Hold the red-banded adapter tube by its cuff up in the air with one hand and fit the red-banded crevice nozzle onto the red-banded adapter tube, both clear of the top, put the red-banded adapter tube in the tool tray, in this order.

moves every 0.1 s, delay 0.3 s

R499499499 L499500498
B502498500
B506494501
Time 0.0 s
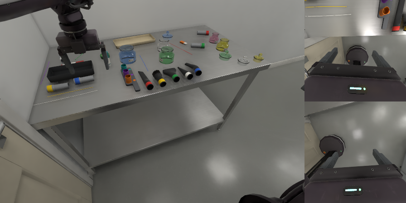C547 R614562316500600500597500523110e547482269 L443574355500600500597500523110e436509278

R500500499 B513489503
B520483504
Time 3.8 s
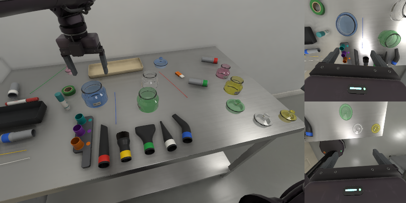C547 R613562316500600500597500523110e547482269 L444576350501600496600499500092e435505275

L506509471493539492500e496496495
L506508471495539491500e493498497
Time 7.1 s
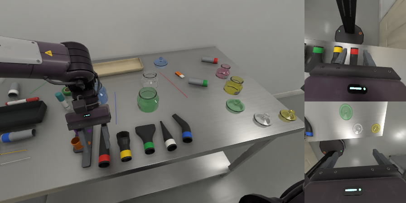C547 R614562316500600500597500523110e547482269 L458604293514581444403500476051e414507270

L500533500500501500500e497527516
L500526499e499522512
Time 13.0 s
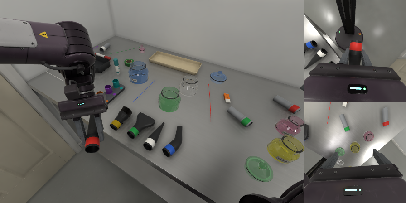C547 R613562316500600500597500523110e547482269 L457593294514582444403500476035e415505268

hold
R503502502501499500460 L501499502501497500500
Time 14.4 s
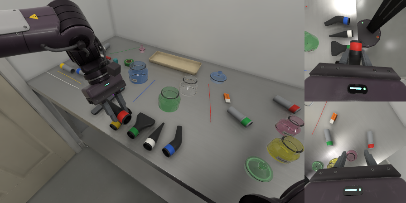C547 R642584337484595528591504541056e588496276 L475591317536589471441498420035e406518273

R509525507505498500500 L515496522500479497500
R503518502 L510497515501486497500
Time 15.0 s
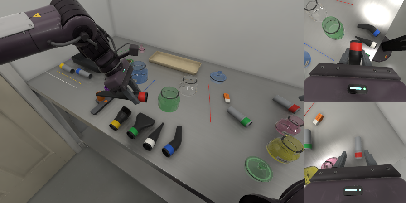C547 R655601347477588541587500549056e608516276 L487589333548587493487499401035e405527277

hold
hold
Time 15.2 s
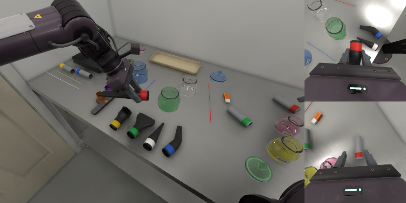C547 R655604347477588541587500549056e608516276 L489589335550587496493500400035e405527278

hold
R498498498
R498497497
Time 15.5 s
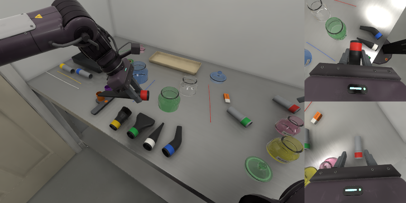C547 R655604347477588541587500549056e608516277 L489589335550587496493499400035e405527278

R498497498
hold
hold
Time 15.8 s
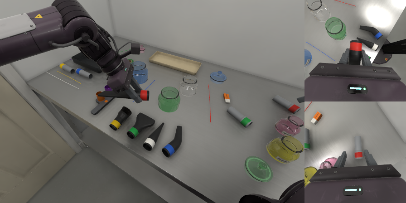C547 R655604347477588541587500549056e608516277 L489589335550587496493499400035e405527278

hold
R502506498500501500500
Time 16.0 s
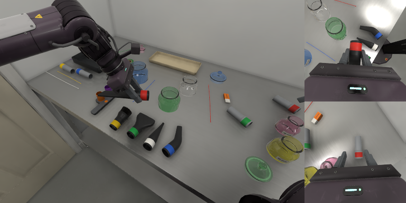C547 R655603347477588541587500549056e608515277 L489589335550587496493499400035e405527278

R506515497
R508527497500502500500
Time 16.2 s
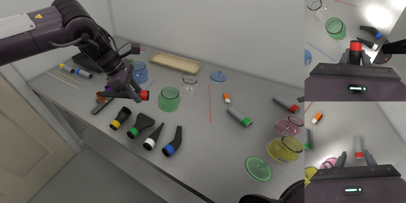C547 R655603347477588541587500549056e608515277 L489589335550587496493500400035e405527278

R509535498500502500500
R506533498
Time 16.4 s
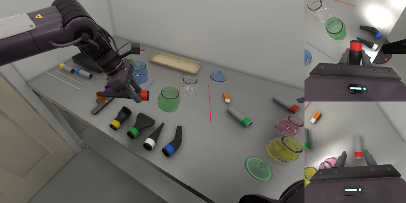C547 R656605346478588541588500548056e608516277 L489589335550587496493500400035e406527278

R502526498
R499515498
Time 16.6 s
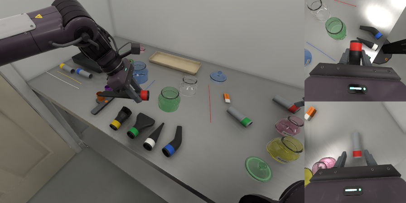C547 R658613346478588541588500547056e610520277 L489589335550587496493500400035e406527278

R498507498
hold
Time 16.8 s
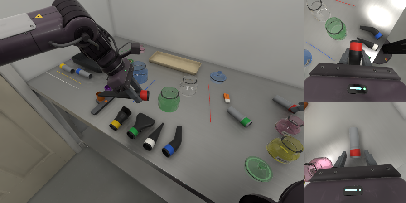C547 R659619346478588541589501546056e612526278 L489589335550587496493500400035e405527278

R499500498
R499499498500501500460
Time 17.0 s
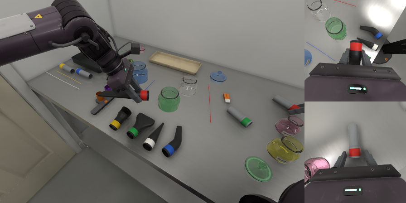C547 R659623346478588541589500546056e613528278 L489589335550587496493500400035e405527278

R499499498500501500460
R499498499500500500460
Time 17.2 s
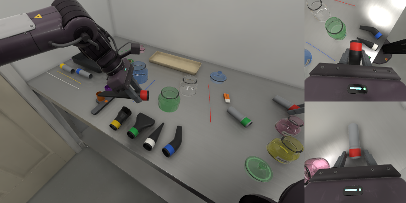C547 R659623346478588542589500546056e613528278 L489589335550587496493500400035e405527278

hold
R499499498500500500460
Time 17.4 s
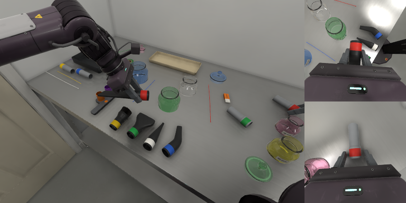C547 R659624346479588542589500546056e613528278 L489589335550587496493499400035e405527278

R499499498
hold
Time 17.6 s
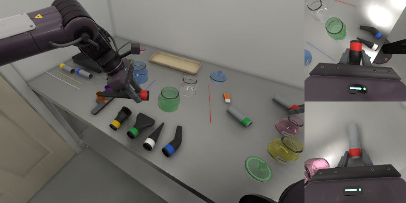C547 R659623346478588542589500546035e613528278 L489589335550587496493499400035e405527278

hold
hold
hold
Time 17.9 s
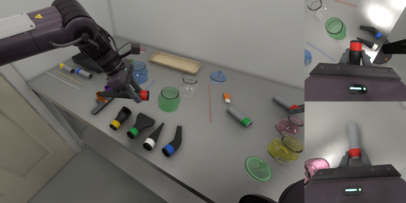C547 R659624346478588542589500546035e613528278 L489589335550587496493500400035e405527278

R499496499
R499490499 L501499498
R499478499 L502499498
R497468498 L503499498
R489462497500497500500 L504498498
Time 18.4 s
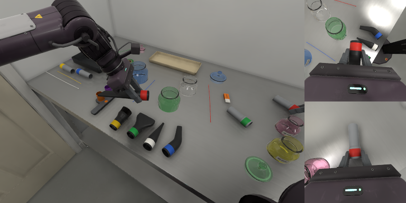C547 R659623346478588541589500546035e613528278 L489589335550587496493499400035e405527278

R480462496500495500500 L504498498
R467469495499492499500e477472507 L504499498501499501500
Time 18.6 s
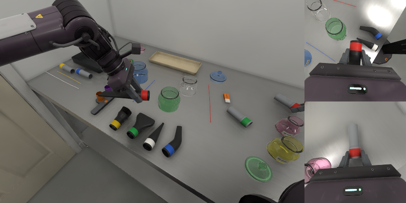C547 R659619346479588541589500545035e612525278 L489589335550587496493499400035e406527278

R454479493499489499500e470472513 L504499499
R445487492498487499500 L503499499500500500500
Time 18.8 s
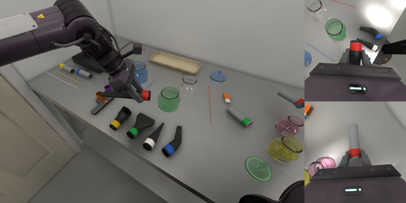C547 R657611346478588541588500547035e610520277 L490589335550587496492499400035e406527278

R441491492498486500500 L502499499
R440492491499485500500 L502500498
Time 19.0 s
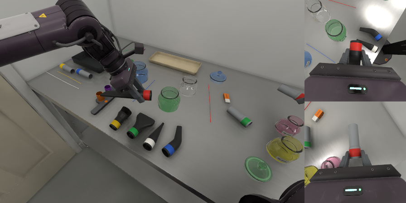C547 R653605345477589540587500550035e604513278 L491589335549587496493500400035e407527279

R440492490499485500500 L503499498
R439492490499485500500 L503499498
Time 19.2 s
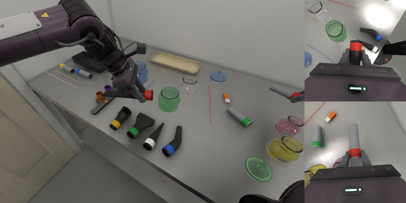C547 R639601344474589536580499560035e596506281 L492589335549587496493500400035e408527279

R440492491499485501500 L503499498
R440493491499485501500 L503500498
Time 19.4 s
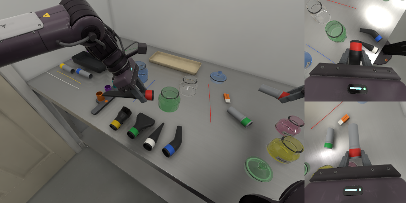C547 R626599342470590532573499568035e588500283 L493589335549587496493500400035e408527279

R440493491500485501500 L503500498
R440492491500485502500 L502499498
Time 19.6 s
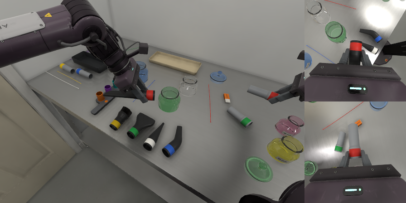C547 R612598340467590528565500576035e578496285 L494589335549587496493500400035e409527279

R440491491500485502500 L502499498
R441491491500485502500 L503499498
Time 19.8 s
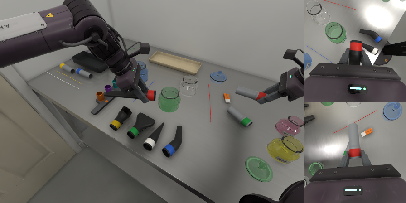C547 R599596339464590524556500583035e570493285 L495589334549587496493500400035e409527280

R441491491501485502500 L503499499
R441492491501486502500 L503499499
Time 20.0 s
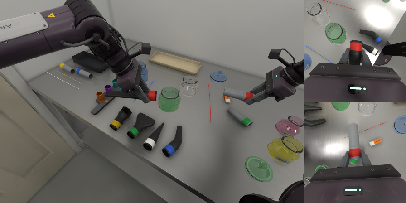C547 R586595337460590520546501589035e561491285 L496589334549587496493500400035e410527280

R441492491501486503500e464502495 L503499498
R444492492501487503500 L503499498
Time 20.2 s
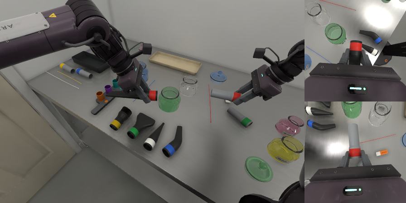C547 R573593335457589515535501594035e554489283 L497589334549587496493500400035e410527280

R447493493501489503500 L502499498
R457495495501493502500 L502499498
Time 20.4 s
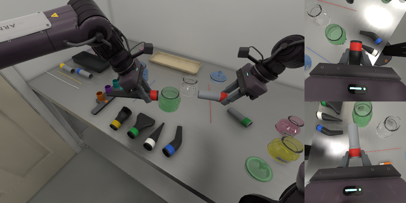C547 R560592334455589511525501597035e546488280 L497589334549587496493500400035e411527280

R467497497500496501500e491498493 L503499498
R479497499e498497495
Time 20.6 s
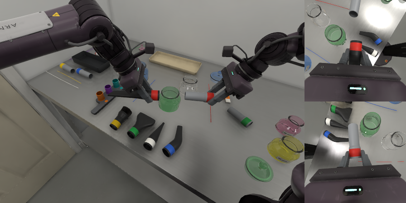C547 R547590332452588506515501599035e538488279 L498589334549587496493500400035e412527281

R489498499
L500500499
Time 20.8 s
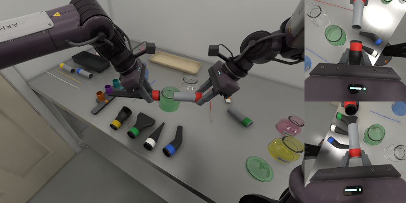C547 R537589331451587504509500600035e533488277 L499588334549587496493500400035e412527281

R499499499
hold
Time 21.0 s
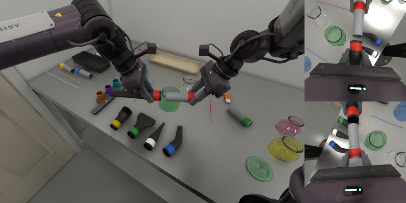C547 R532588331451587503507501600035e533487275 L499589334549587496493500400035e413527281

hold
hold
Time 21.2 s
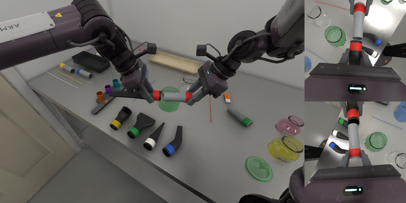C547 R531589331450587503507501600035e532487274 L499589334549587496493500400035e413527281

hold
R501500500
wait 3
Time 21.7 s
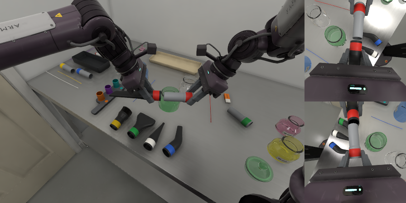C547 R531588331450587503507500600035e532487274 L499589334549587496493500400035e413527281

L502499498
L504499498
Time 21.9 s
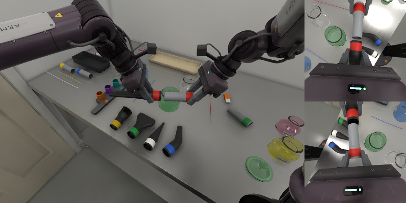C547 R531589332450587503507501600035e532487275 L499589334549587496493500400035e412527281

L506500498
L507500498
L506499498
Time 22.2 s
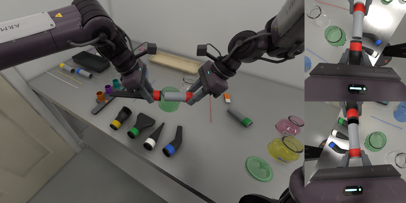C547 R531589332450587503507501600035e532487275 L500589334549587496493500400035e413527281

L505499498
L505499498
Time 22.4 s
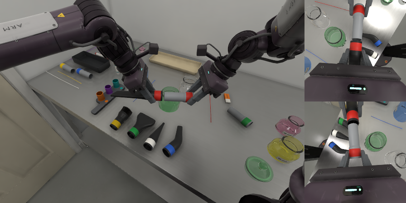C547 R531589332450587503507500600035e532487275 L501589334549587496493500400035e414527282

L504499498
hold
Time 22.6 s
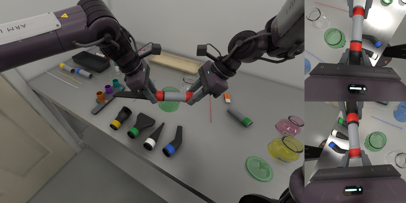C547 R531589332450587503507501600035e532487275 L503589334549587496493500400035e414528282

hold
hold
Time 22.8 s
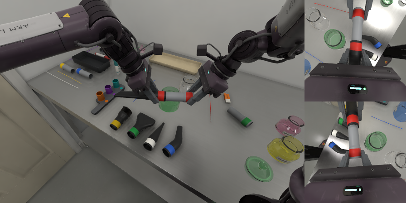C547 R531589332450587503507500600035e532487275 L504589334549587496493500400035e415528282

L502499499
L505499498
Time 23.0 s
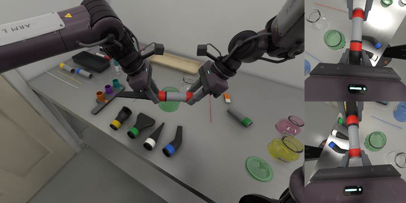C547 R531589332450587503507500600035e532487275 L504589334549587496493500400035e416528282

L508499498
L512499498
L513499498
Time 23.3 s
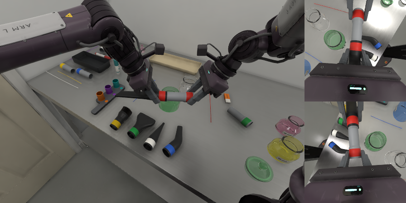C547 R531589332451587503507500600035e532487275 L505589334549587496493500400035e416527283

L513499497
L515499497
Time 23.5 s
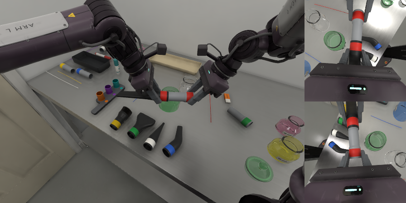C547 R532589332451587503507500600035e532487275 L506589334549587496493500400035e417527283

L516498497
L513499496
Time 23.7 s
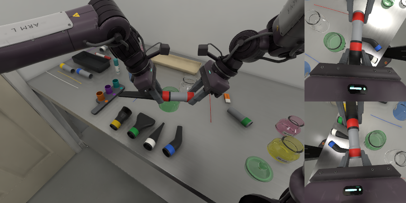C547 R532589332451587503508500600035e532487275 L508589334548588496494499400035e418527284

hold
R490500497 L505498497
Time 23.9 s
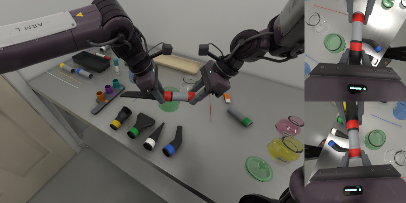C547 R533589332452587503508500600035e532487275 L509589334548588497494499400035e420527284

L500498497
L496499497
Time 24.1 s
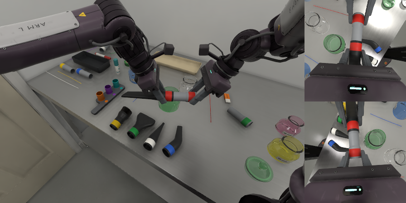C547 R533589332452588503508500600035e532487275 L510589334547588497494499400035e421527284

L492499498
L491499499e493499497
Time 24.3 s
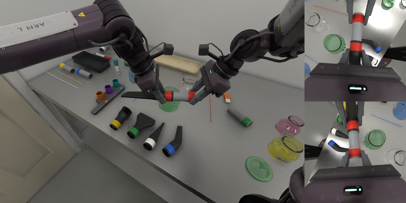C547 R533588332452587504508500600035e532487275 L509589333548588496494499400035e420527284

L491499500
hold
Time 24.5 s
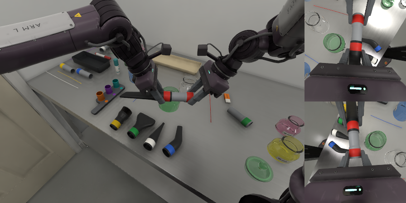C547 R531589332451587503507500600035e532487275 L508589333548587496493500400035e419528284

hold
hold
